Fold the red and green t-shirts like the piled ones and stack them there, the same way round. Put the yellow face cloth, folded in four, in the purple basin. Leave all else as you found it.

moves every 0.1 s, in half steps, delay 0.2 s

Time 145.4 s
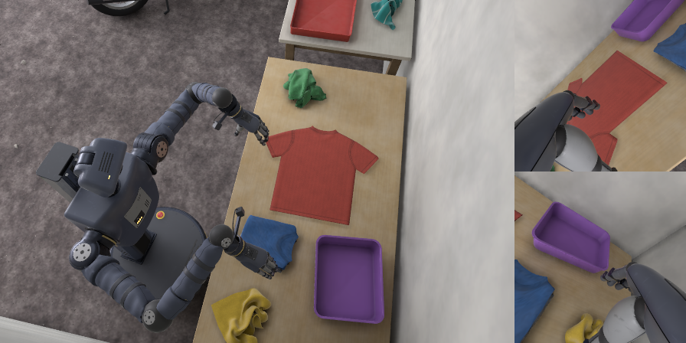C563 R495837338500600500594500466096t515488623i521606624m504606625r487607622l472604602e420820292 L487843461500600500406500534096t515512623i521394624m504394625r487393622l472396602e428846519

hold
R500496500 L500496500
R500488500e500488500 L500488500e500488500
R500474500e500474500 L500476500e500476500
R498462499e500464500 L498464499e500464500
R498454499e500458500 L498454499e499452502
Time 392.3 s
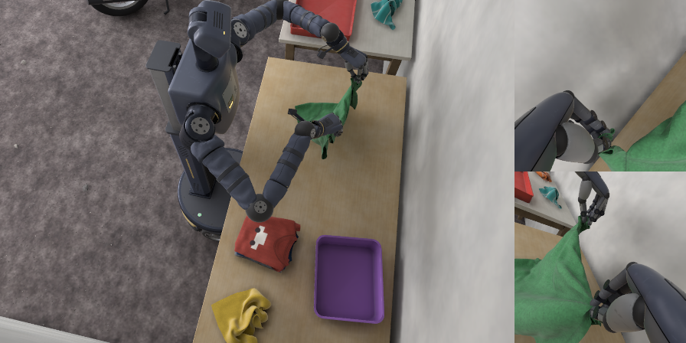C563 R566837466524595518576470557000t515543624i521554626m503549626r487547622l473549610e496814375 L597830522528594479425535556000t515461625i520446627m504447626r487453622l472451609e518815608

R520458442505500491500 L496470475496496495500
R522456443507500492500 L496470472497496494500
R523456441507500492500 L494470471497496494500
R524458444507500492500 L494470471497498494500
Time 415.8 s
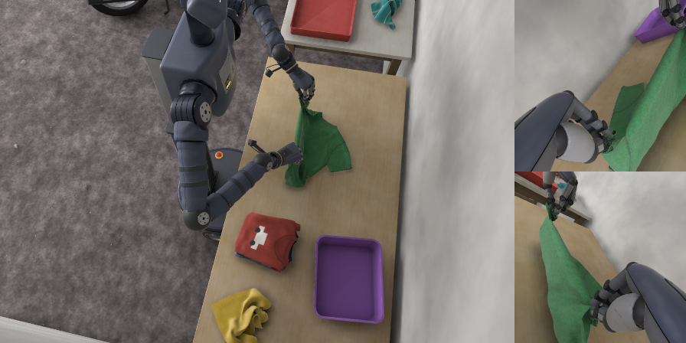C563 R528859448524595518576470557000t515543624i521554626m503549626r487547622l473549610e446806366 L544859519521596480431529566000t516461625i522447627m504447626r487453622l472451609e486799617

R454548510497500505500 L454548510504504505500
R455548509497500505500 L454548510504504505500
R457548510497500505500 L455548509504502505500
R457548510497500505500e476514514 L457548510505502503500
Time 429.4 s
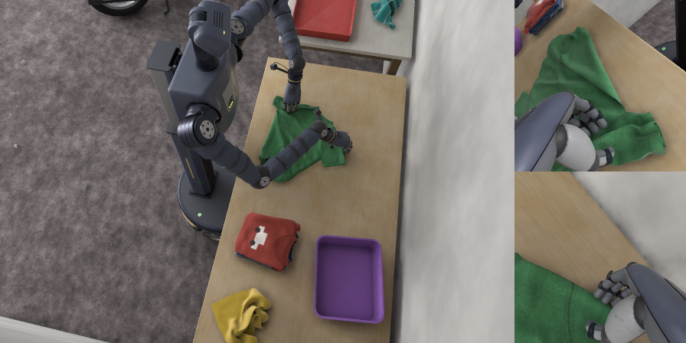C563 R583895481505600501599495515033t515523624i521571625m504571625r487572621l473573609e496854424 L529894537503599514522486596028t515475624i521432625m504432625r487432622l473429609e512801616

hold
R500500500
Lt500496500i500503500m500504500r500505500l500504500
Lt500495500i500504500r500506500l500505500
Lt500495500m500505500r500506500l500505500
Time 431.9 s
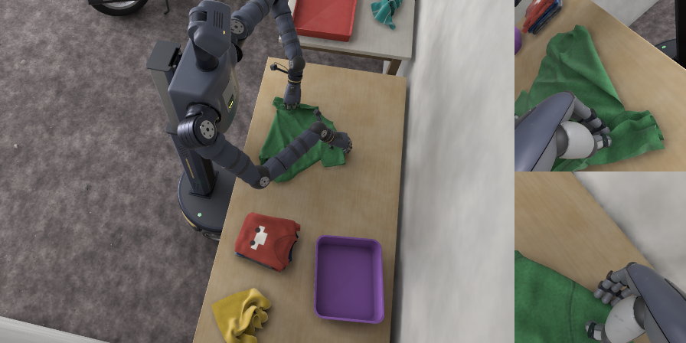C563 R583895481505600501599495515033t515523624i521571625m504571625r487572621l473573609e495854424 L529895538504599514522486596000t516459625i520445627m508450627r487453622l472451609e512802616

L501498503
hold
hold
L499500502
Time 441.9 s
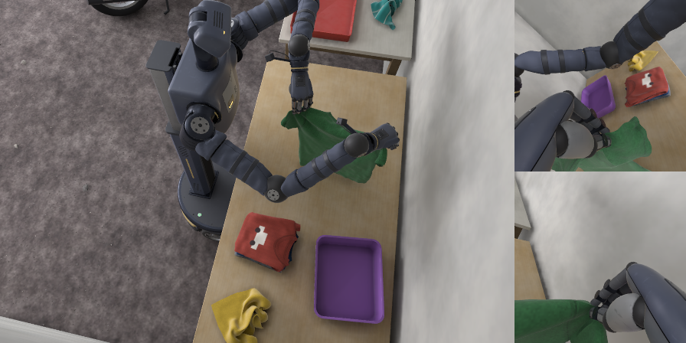C563 R603802432529594519578465552000t516541625i520555626m503549626r487547622l473549609e511814393 L529802466501599483494517598000t516459625i520445627m506450627r487453622l472451609e543767577

R478478459500492500500 L467478439500494500500
R476484458500492500500 L467484439500494500500
R476490458500492500500 L467490439
R475496455499492502500 L467496439500494500500
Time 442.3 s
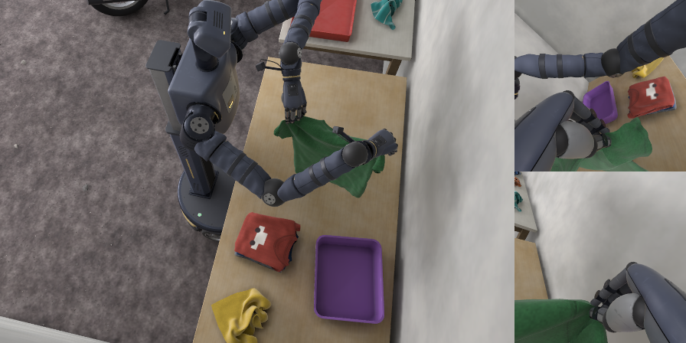C563 R598796422528594521575465557000t516541625i520555626m503549626r487547622l473549609e509811388 L522797451502599483490517598000t516459625i520445627m506450627r487453622l472451609e545757561

R474498457499492502500 L467498439500494500500e489468428
R473500456500494500500 L466500440500494500500
R472500458500494500500 L464500439502494501500
R472500460500494500500 L467500446502494501500
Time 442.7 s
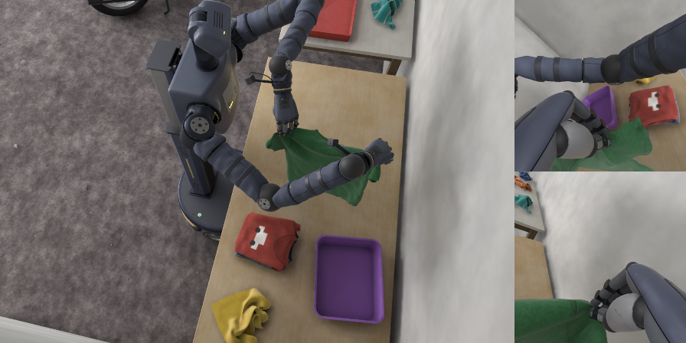C563 R592795413527594522571465561000t516541625i520555626m503549626r487547622l473549609e505810384 L514796438502599484486516598000t516458625i520445627m506450627r487453622l472451609e543751545

R475500464 L472498453503494499500
R480500474500498500500 L479498465
R487498483500498500500 L484500476500498500500
R493500491499498502500 L492500490
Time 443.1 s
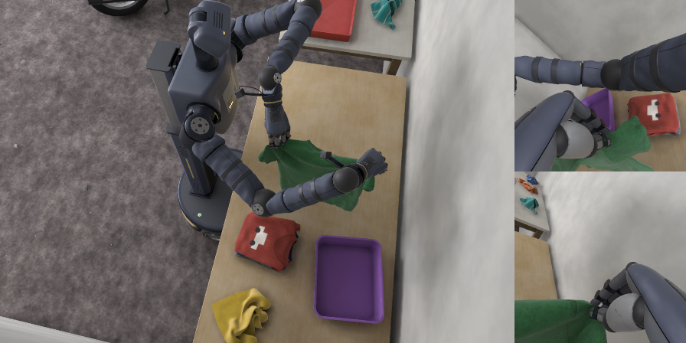C563 R586795404526594523569465563000t516541625i520555626m503549626r487547622l473549609e501811379 L508796426503599487482514597000t516458625i520445627m506450627r487453622l472451609e539747530

hold
hold
hold
hold
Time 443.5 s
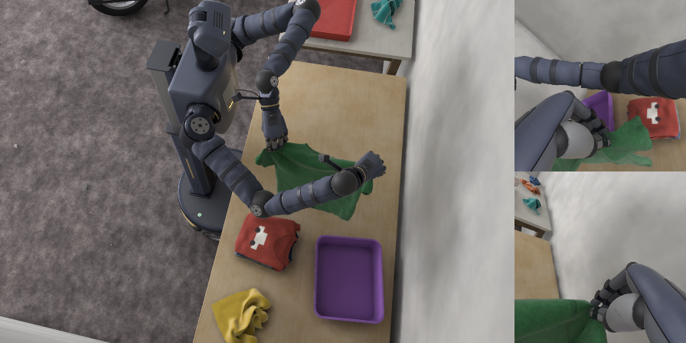C563 R585795403526594523569466564000t516541625i520555626m503549626r487547622l473549609e500811378 L506796424503599486481514597000t516458625i520445627m506450627r487453622l472451609e538746526

hold
hold
hold
hold
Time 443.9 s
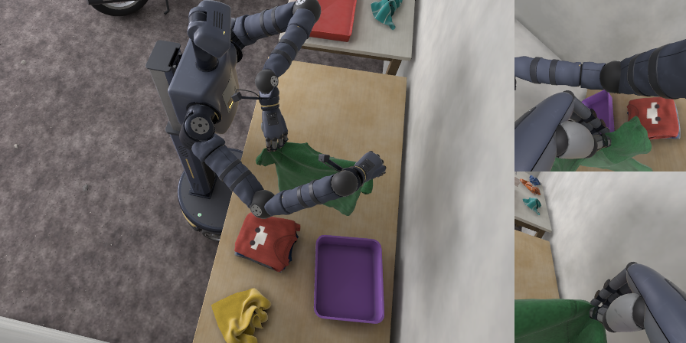C563 R585795403526594523569466564000t516541625i520555626m503549626r487547622l473549609e500811378 L506796424503599486481514597000t516458625i520445627m506450627r487453622l472451609e538746526

hold
hold
hold
hold
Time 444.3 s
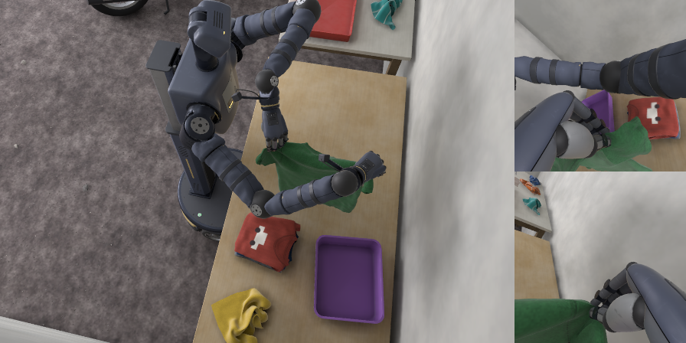C563 R585795403526594523569466564000t516541625i520555626m503549626r487547622l473549609e500811378 L506796424503599486481514597000t516458625i520445627m506450627r487453622l472451609e538746526

hold
hold
hold
hold
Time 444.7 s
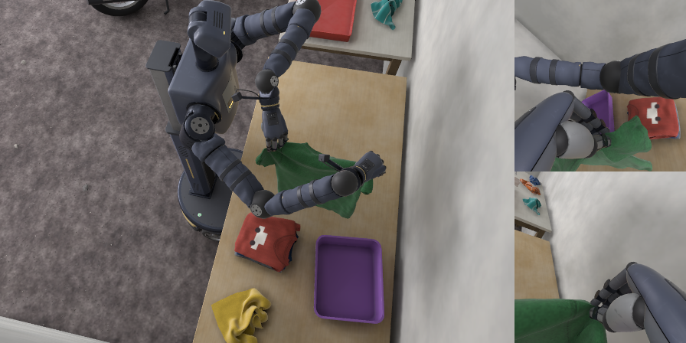C563 R585795403526594523569466564000t516541625i520555626m503549626r487547622l473549609e500811378 L506796424503599486481514597000t516458625i520445627m506450627r487453622l472451609e538746526

hold
hold
hold
hold
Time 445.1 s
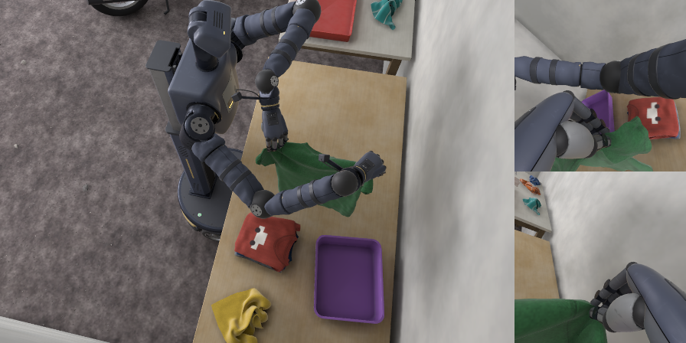C563 R585795403526594523569466564000t516541625i520555626m503549626r487547622l473549609e500811378 L506796424503599486481514597000t516458625i520445627m506450627r487453622l472451609e538746526

hold
hold
hold
hold
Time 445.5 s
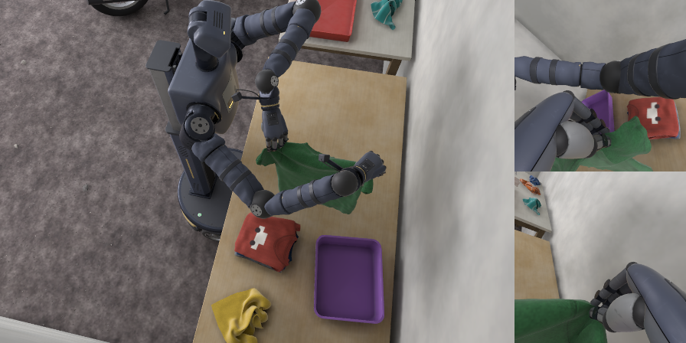C563 R585795403526594523569466564000t516541625i520555626m503549626r487547622l473549609e500811378 L506796424503599486481514597000t516458625i520445627m506450627r487453622l472451609e538746526

hold
hold
hold
hold
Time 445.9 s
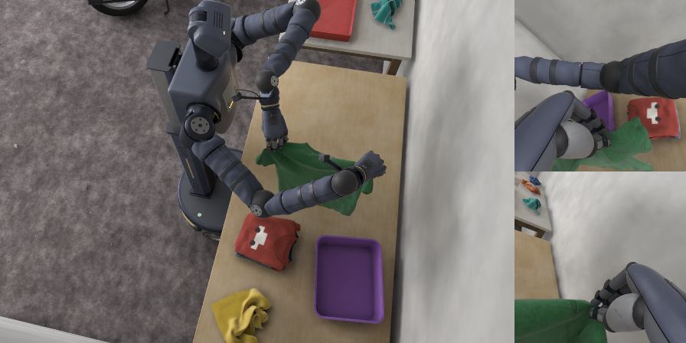C563 R585795403526594523569466564000t516541625i520555626m503549626r487547622l473549609e500811378 L506796424503599486481514597000t516458625i520445627m506450627r487453622l472451609e538746526

hold
hold
hold
hold
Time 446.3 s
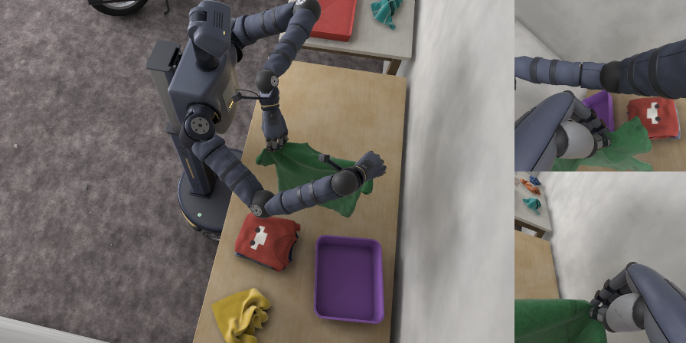C563 R585795403526594523569466564000t516541625i520555626m503549626r487547622l473549609e500811378 L506796424503599486481514597000t516458625i520445627m506450627r487453622l472451609e538746526

hold
hold
hold
hold
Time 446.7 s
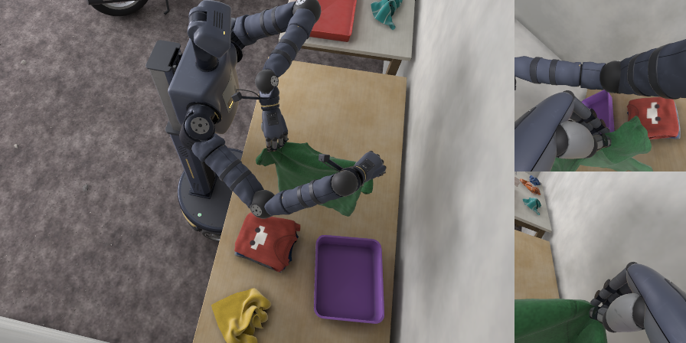C563 R585795403526594523569466564000t516541625i520555626m503549626r487547622l473549609e500811378 L506796424503599486481514597000t516458625i520445627m506450627r487453622l472451609e538746526

hold
hold
hold
hold
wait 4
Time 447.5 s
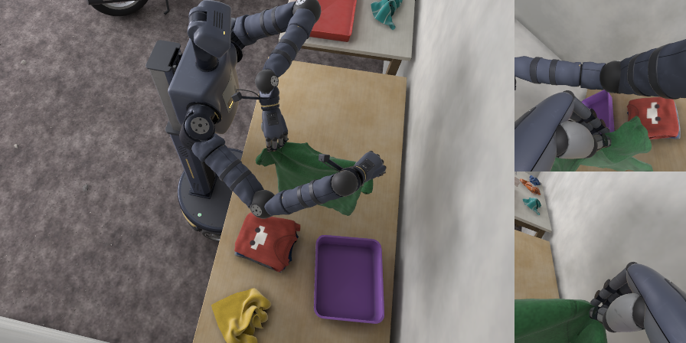C563 R585795403526594523569466564000t516541625i520555626m503549626r487547622l473549609e500811378 L506796424503599486481514597000t516458625i520445627m506450627r487453622l472451609e538746526

hold
hold
R502510501 L500508500
R502522501 L500520500e498500499
R502534504502500501500 L501532503
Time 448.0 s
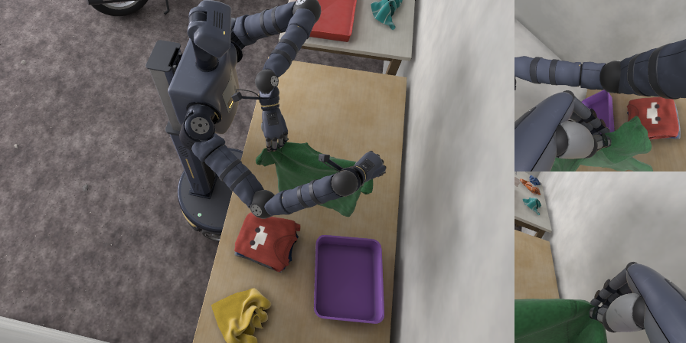C563 R585796403526594523569466564000t516541625i520555626m503549626r487547622l473549609e500811378 L506796424503599486481514597000t516458625i520445627m506450627r487453622l472451609e538746526

R505544508 L500540507
R505550519 L503550518
R507554532 L506554529
R509554540 L509554540
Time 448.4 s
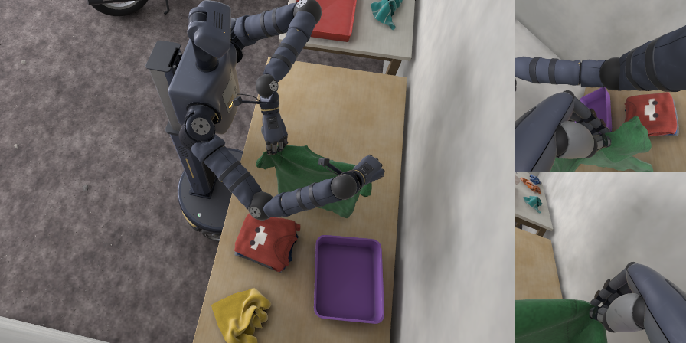C563 R586804404525594524569465564000t516541625i520555626m503549626r487547622l473549609e499816378 L506804425503599486481514597000t516458625i520445627m506450627r487453622l472451609e539748526

R510552546 L510550546
R510550546 L511548548502500501500e516518532
R512548547 L511548548
R512544547 L512546547503502499500
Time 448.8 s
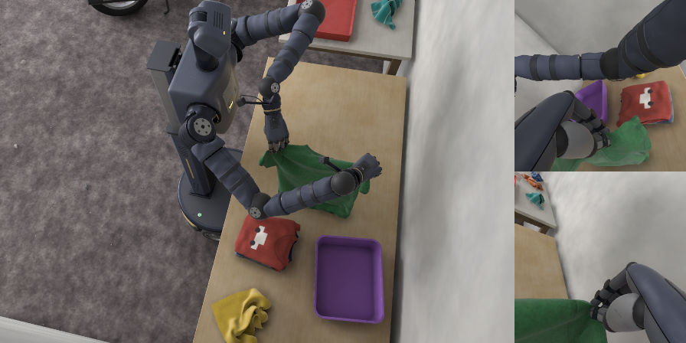C563 R588816413525594524569465564000t516541625i520555626m503549626r487547622l473549609e497823381 L508816434502599486481514597000t516458625i520445627m506450627r487453622l472451609e543753531

R513544549499502502500 L514544548504504500500
R514544550 L514544550
R514542550 L512544551504502500500
R512542551497500501500 L510542550504502500500
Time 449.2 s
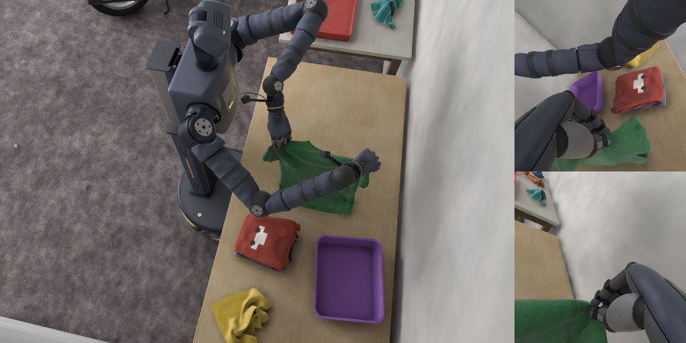C563 R591826423525594523570466563000t516541625i520555626m503549626r487547622l473549609e497829386 L511825444502599488483512598000t516458625i520445627m506450627r487453622l472451609e547758539

R512542551497502501500 L511542548e507526544
R511544548 L511544548502502501500e505526547
R510544550 L510544550502504501500
R512544551499500502500 L510544550503504499500
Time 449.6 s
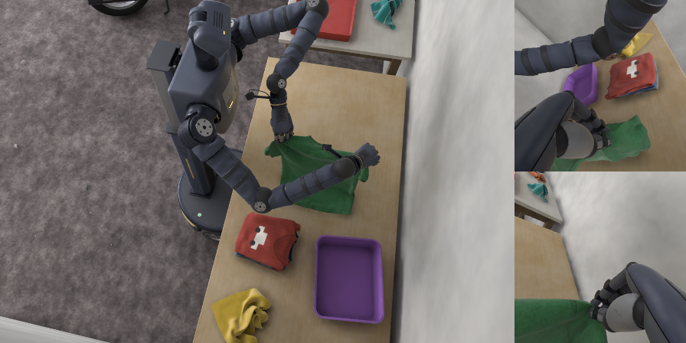C563 R594834432524595522570467563000t516541625i520555626m503549626r487547622l473549609e499834391 L514834454502600490484510598000t516458625i520445627m506450627r487453622l472451609e549764549

R512544551 L510544550503502499500
R510544550499502502500 L510544550503502499500
R510542550497502501500 L510544550
R510540550 L512542551502502501500
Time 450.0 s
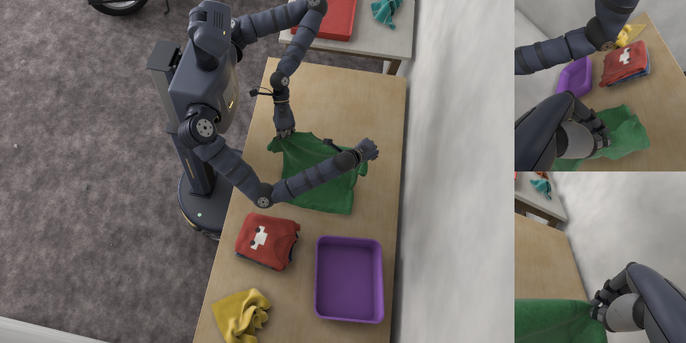C563 R596844443523595521571469563000t516541625i520555626m503549626r487547622l473549609e500838397 L516844465501600492486508599000t516458625i520445627m506450627r487453622l472451609e550772560

R510542550499502502500 L512542551e486524552
R512542551499502502500 L510542550503500499500
R511540553 L509540552504498500500
R509540552497502501500 L508540553
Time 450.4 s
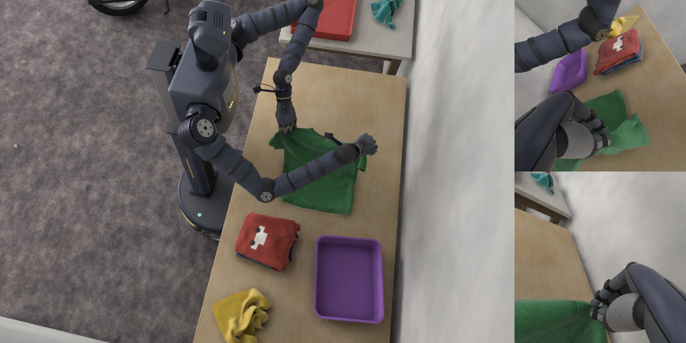C563 R599854456522596520572470563000t516541625i520555626m503549626r487547622l473549609e502841404 L519854477501600493488507599000t516458625i520445627m506450627r487453622l472451609e548778572

R508540553 L508540553502496501500
R507538555499502502500 L508538553502494501500
R507538555499502502500 L508538553503494499500
R508538553499504502500 L509538552503494499500e464530558
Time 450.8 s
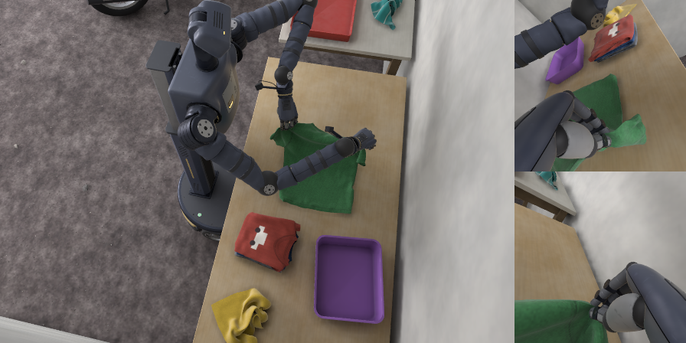C563 R601863467521596518573472562000t516541625i520555626m503549626r487547622l473549609e503843412 L521863489501600495485505599000t516458625i520445627m506450627r487453622l472451609e543784584

R510538554e503502523 L511538553504494500500e455538561
R510538554497504501500e512498539 L512540554504492500500e452536558
R511536553e512492542 L511538553503492502500e451530552
R510532550499504502500e514486531 L509534547503492502500e456522544
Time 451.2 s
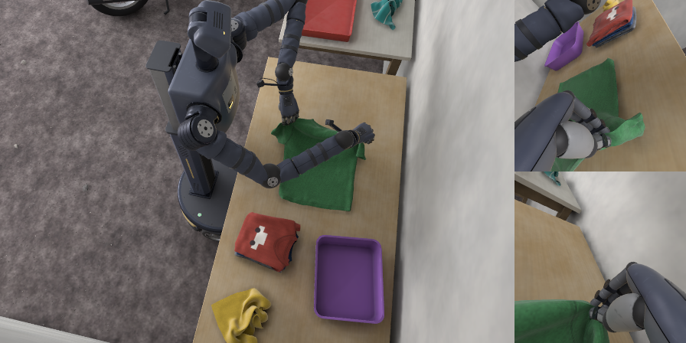C563 R603872479521596517575473561000t516541625i520555626m503549626r487547622l473549609e506844420 L523872500501600497481503598000t516458625i520445627m506450627r487453622l472451609e535791597

R509530540e516484521 L508530542504492500500e465516533
R508520530500504500500e513486517 L508522530504494500500e473510521
R505514519e509490512 L505514519
R501506510e506496506 L501506510
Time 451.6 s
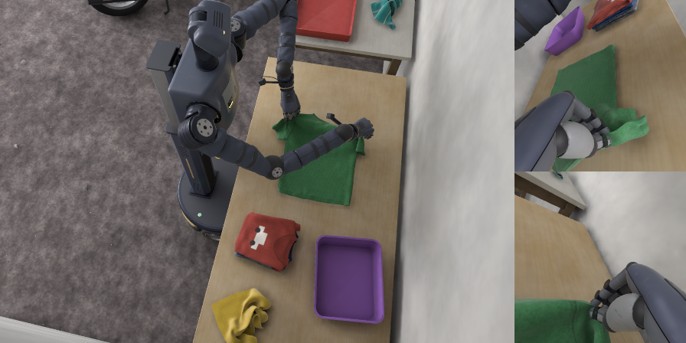C563 R605879489519597515577475559000t516541625i520555626m503549626r487547622l473549609e509841427 L525879511500600500475500597000t516458625i520445627m506450627r487453622l472451609e526797606

L501502503500498500500
L500500500
hold
hold
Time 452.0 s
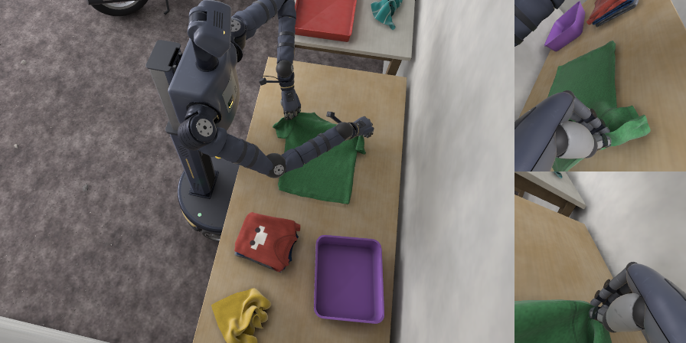C563 R606880491520597515577475558000t516541625i520555626m503549626r487547622l473549609e510840429 L526880512500600500474500597000t516458625i520445627m506450627r487453622l472451609e523797608

R500500500
hold
R500500500
hold
R501502505 L501500505
R503504511e510490503 L503502511503500499500
R503506518499500502500e512484507 L503506518504500500500
R507510520e512484514 L502510520e484504511
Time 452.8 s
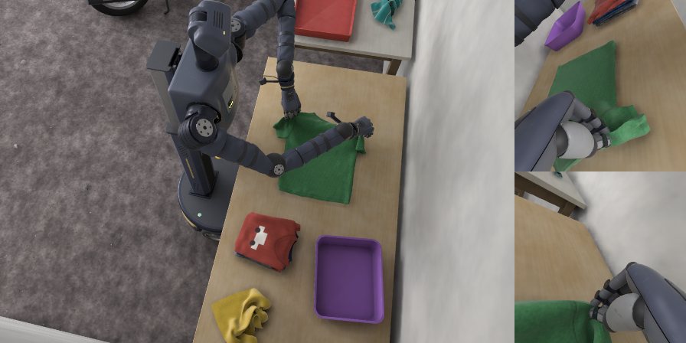C563 R606880492520597515577475558000t516541625i520555626m503549626r487547622l473549609e510840429 L526880513500600500474500597000t516458625i520445627m506450627r487453622l472451609e523797609

R506514522e513482517 L503514523503500502500e481510512
R505518519497500501500e513480517 L503520523506500501500
R505522519496500502500e514478520 L502524520506500501500
R505528515498500503500e515480523 L500528516504500500500
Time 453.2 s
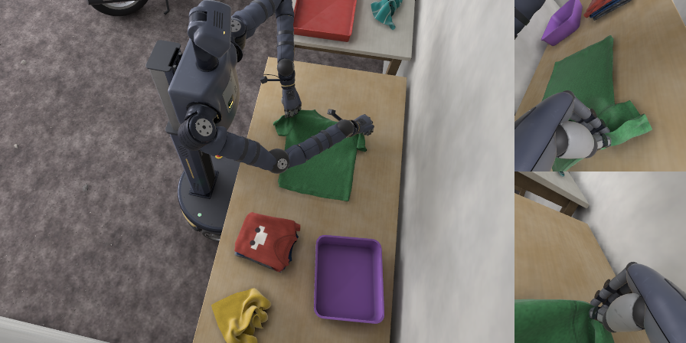C563 R607883496519597515577476559000t516541625i520555626m503549626r487547622l473549609e513837432 L527882517499600503474497597000t516458625i520445627m506450627r487453622l472451609e520798611

R506530510498500503500e511480525 L500528512504500500500
R502530508497500505500e509482528 L499528509
R502526508e506486529 L499526506
R502522504496500502500e505488526 L498522503
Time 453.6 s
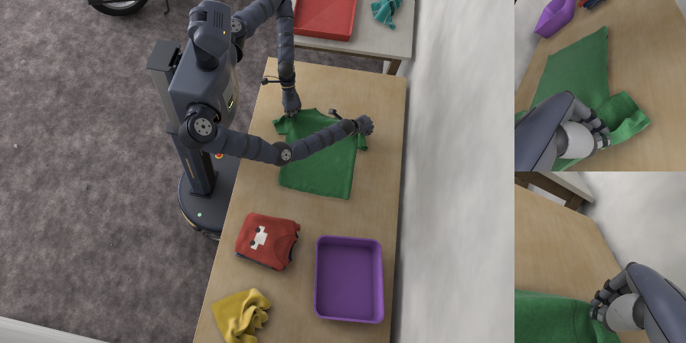C563 R608889499517598513578479559000t516541625i520555626m503549626r487547622l473549609e516832437 L527888521499600507474493596000t516458625i520445627m506450627r487453622l472451609e520799611

R502516501e504490521 L502516501
R500510500499500502500e501494514 L500512500
Re501498505
hold
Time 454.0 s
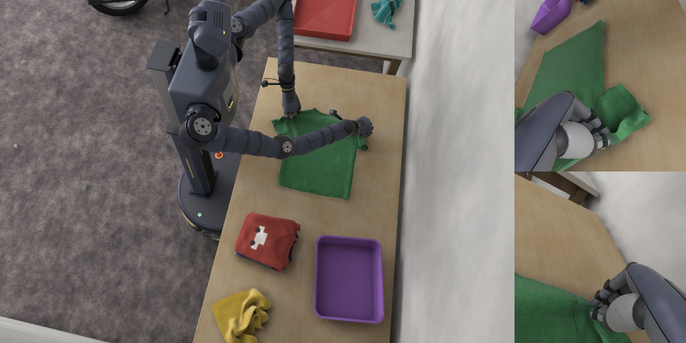C563 R609894500514598510578482560000t516541625i520555626m503549626r487547622l473549609e517829442 L527893522499600507474493596000t516458625i520445627m506450627r487453622l472451609e520801610

hold
hold
Rt504535482i499479491m502490494l499501500
R501498498t502520490i500489495m501499497r500507501l499506501
Rt499496498i500508500m499511500r500513501l498517501
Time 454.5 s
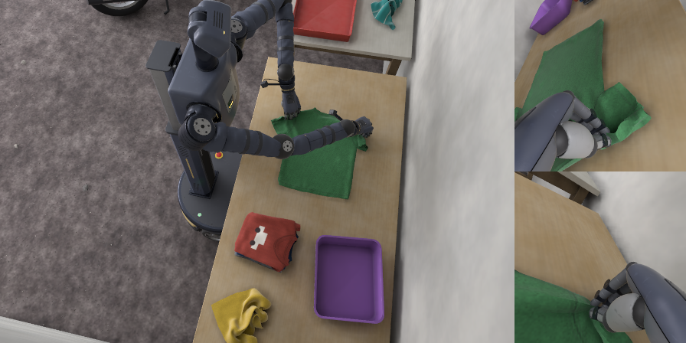C563 R609894500514599511578483560000t516541625i520555626m503549626r487547622l473549609e517829443 L527894522499600507474493596000t516458625i520445627m506450627r487453622l472451609e521802610

R500496500t497483500i500513500m498517499r500521500l499520500e506490494
R499496502500502500500t497479500i499517499m498521500l500513499e507488492
R502494501t499484501i500511499m499513499l501507499e505492496
Rt500494500i500504499m499505500r500504500l501505499e504496498
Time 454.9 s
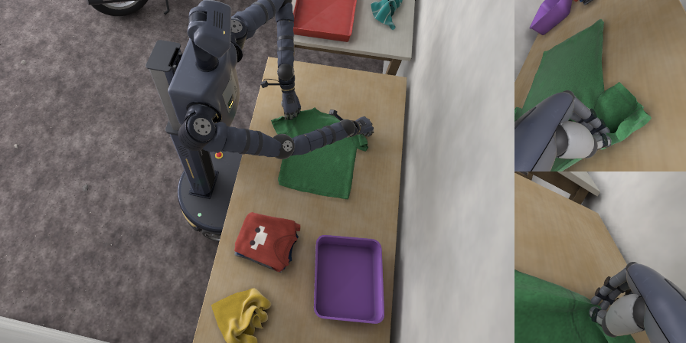C563 R609894500514599510578483560007t516538623i521561626m504558626r487560622l471563610e517828442 L527894522499600507474493596000t516458625i520445627m506450627r487453622l472451609e520802610

R500496500l501504500
hold
R500496500
hold
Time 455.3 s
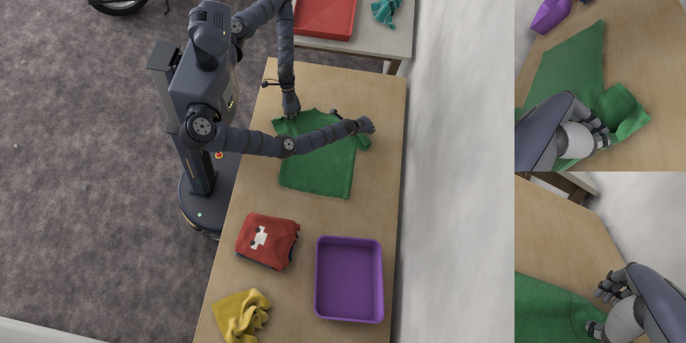C563 R609893500514599510579483559033t515523624i521571625m503571625r487570622l472572609e518827441 L527894522499600507474493596000t516458625i520445627m506450627r487453622l472451609e520802610

hold
hold
R498486499
R498472499
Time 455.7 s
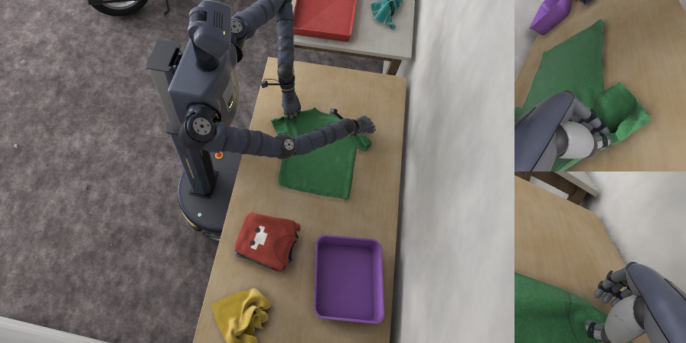C563 R609892500514599510579483559033t515523624i521571625m504571626r487570622l472573609e518827441 L527894522499600507474493596000t516458625i520445627m506450627r487453622l472451609e520802610

R496458495
R491450492
R486450489498498499500e508478447
R479458485498496499500
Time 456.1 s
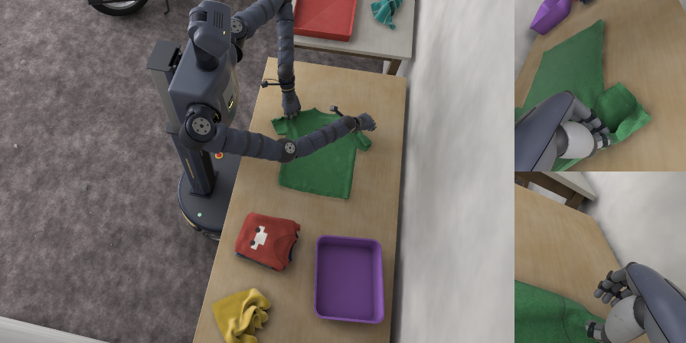C563 R608886499514598510579483559033t515523624i521571625m504571626r487570622l472573609e519825436 L527894522499600507474493596000t516458625i520445627m506450627r487453622l472451609e520802610

R469466475500494500500
R459470467499494502500
R450472459497492501500
R444474453496490500500
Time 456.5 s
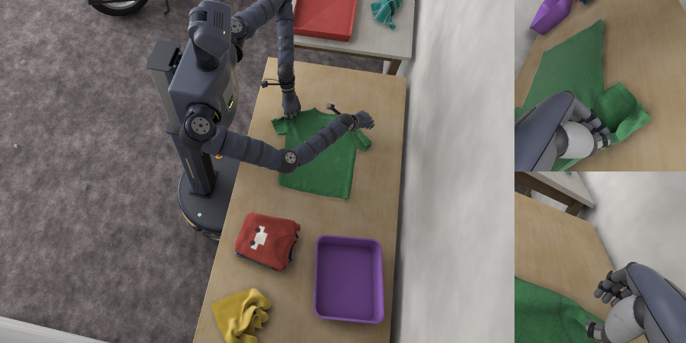C563 R603877495514598510577483561033t515523624i521571625m504571626r487570622l472573609e520822424 L527894522499600507474493596000t516458625i520445627m506450627r487453622l472451609e520802610

R438478447496490500500
R434480447497490501500e472488418
R430484445497488501500
R430488445496488500500
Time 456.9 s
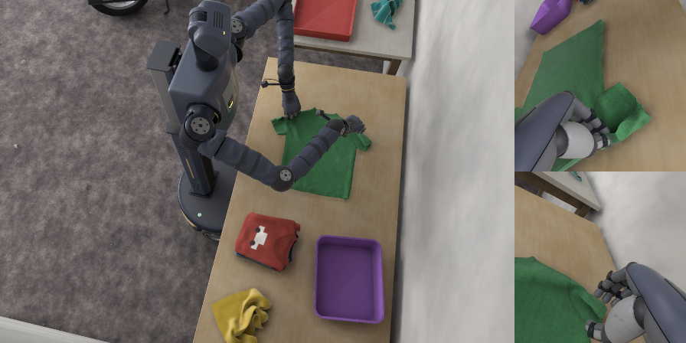C563 R590872485515599508573484567033t515523624i521571625m504571626r487570622l472573609e515821406 L527894522499600507474493596000t516458625i520445627m506450627r487453622l472451609e520802610

R432494446496488500500
R436496451496488500500
R440500453496488500500
R439502455496488500500
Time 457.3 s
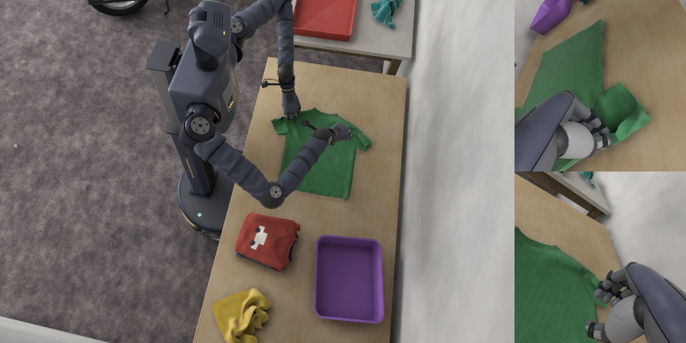C563 R575869473515599506567485573033t515523624i521571625m504571626r487570622l472573609e507819389 L527894522499600507474493596000t516458625i520445627m506450627r487453622l472451609e520802610

R439502455496486500500
R439500455494486499500e457480451
R440500453494488499500e454478452
R439502455494488499500e450480454
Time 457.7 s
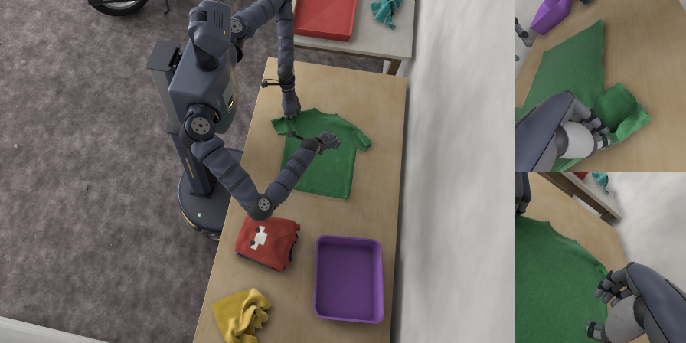C563 R562869463516599504559487580033t515523624i521571625m504571626r487570622l472573609e497817377 L527894522499600507474493596000t516458625i520445627m506450627r487453622l472451609e520802610

R437502454494486499500
R436502455495484497500
R438502459495484497500
R437504461494486499500
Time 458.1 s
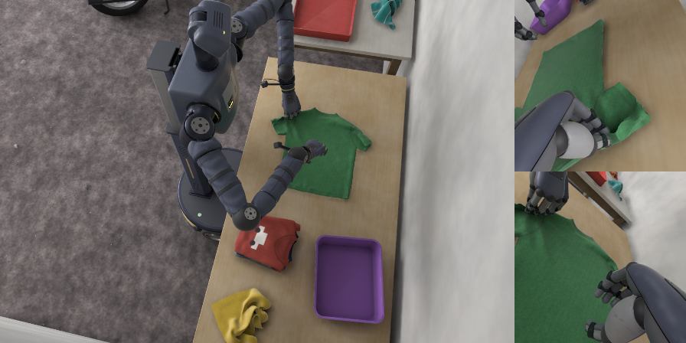C563 R548869453518598501551490586033t515523624i521571625m504571626r487570622l472573609e486813367 L527894522499600507474493596000t516458625i520445627m506450627r487453622l472451609e520802610

R439504462493486496500
R439506466493484496500
R440510472495482497500
R443516475495482497500
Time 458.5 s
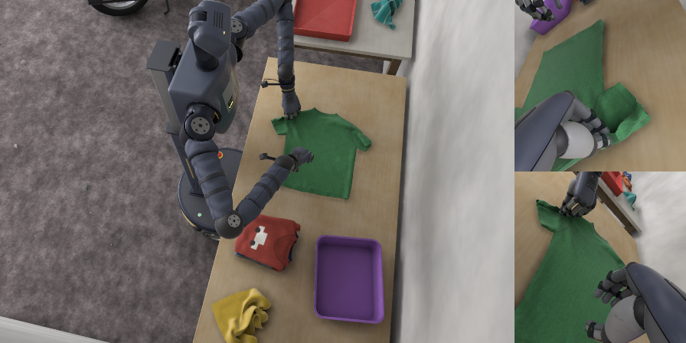C563 R535870445521598499540492591033t515523624i521571625m504571626r487570622l472573609e473809360 L527894522499600507474493596000t516458625i520445627m506450627r487453622l472451609e520802610

R449528480496482495500
R456534484496484495500
R465532489495488497500
R476522493497492498500
